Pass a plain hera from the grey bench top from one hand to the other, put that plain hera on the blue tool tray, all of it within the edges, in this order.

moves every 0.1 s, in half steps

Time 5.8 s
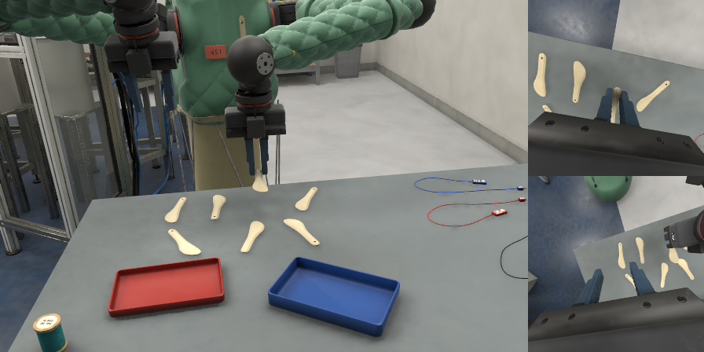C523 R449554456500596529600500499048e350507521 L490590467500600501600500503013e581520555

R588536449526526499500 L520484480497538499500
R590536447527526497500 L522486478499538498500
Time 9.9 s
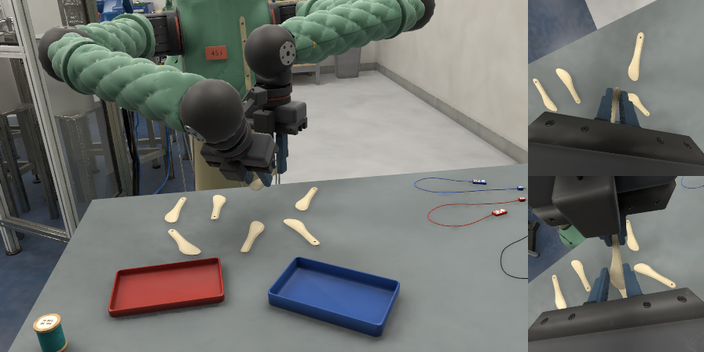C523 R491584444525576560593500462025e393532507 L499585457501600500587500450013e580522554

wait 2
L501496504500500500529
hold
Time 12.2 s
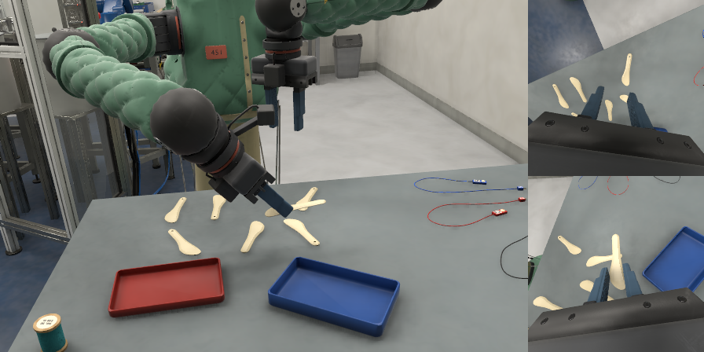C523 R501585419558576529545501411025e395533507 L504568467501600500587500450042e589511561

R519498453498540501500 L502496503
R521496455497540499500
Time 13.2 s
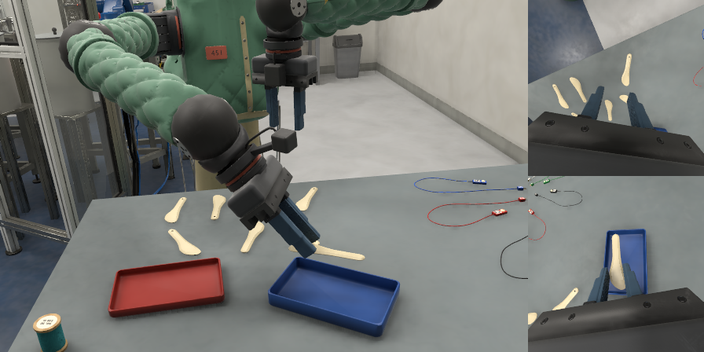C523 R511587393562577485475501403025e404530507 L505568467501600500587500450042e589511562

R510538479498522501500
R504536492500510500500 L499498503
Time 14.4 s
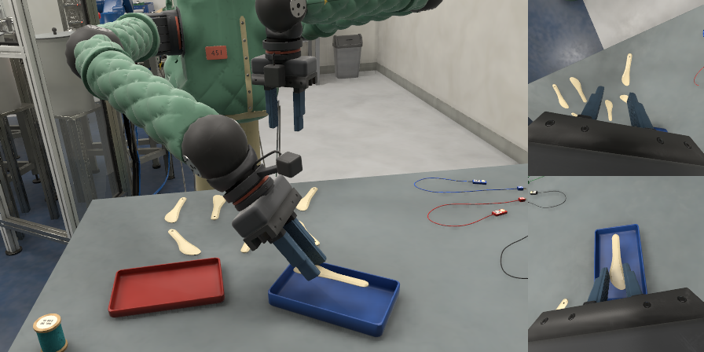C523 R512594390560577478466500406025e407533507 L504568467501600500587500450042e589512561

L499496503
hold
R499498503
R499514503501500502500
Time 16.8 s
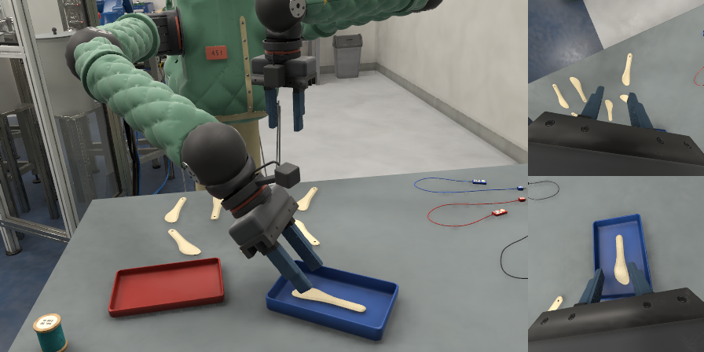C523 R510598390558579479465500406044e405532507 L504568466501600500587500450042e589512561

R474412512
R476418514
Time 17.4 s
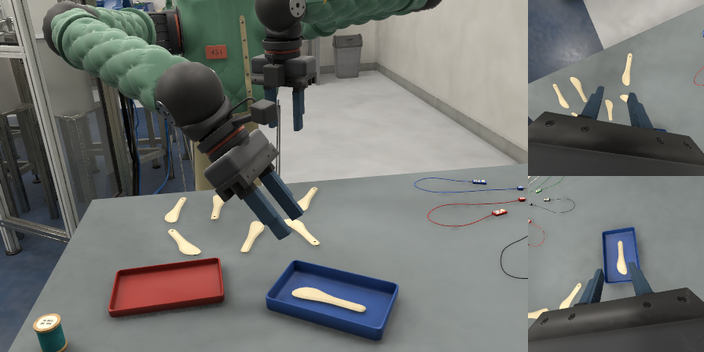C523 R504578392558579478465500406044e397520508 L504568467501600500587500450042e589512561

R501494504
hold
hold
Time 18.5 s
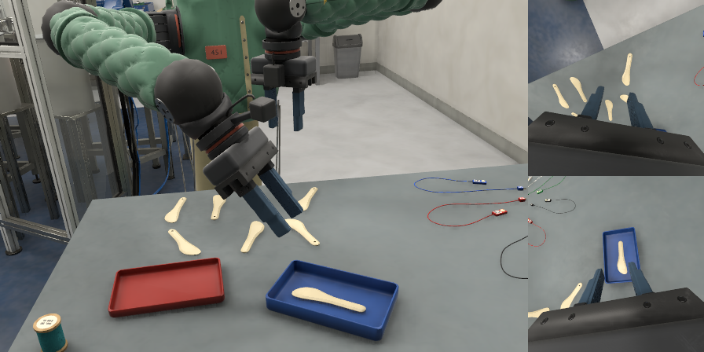C523 R504577393558579479465500406044e397520508 L504568467501600500587500450042e589511561

hold
hold
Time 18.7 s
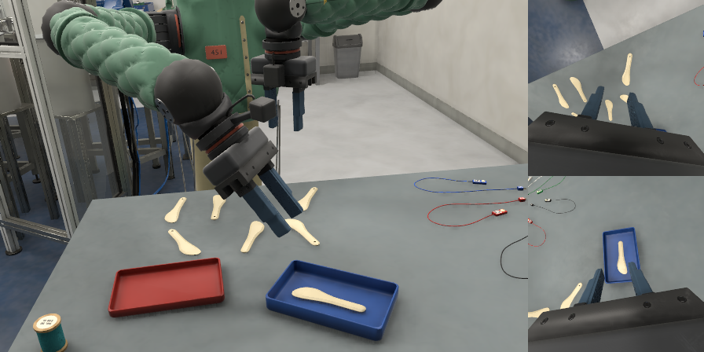C523 R504577393558579479465500406044e397520508 L504568467501600500587500450042e589511561

hold
hold
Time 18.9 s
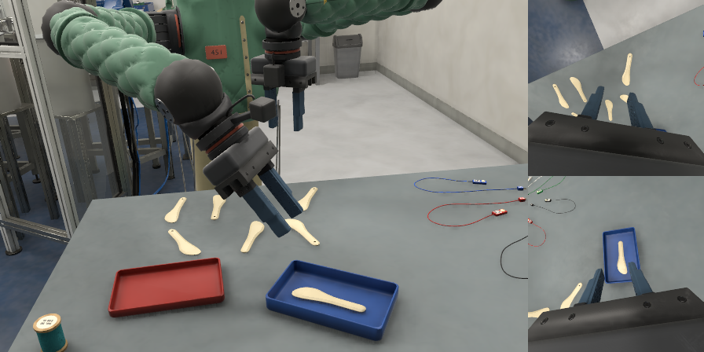C523 R504577393558579479465500406044e397520508 L504568467501600500587500450042e589511561

done
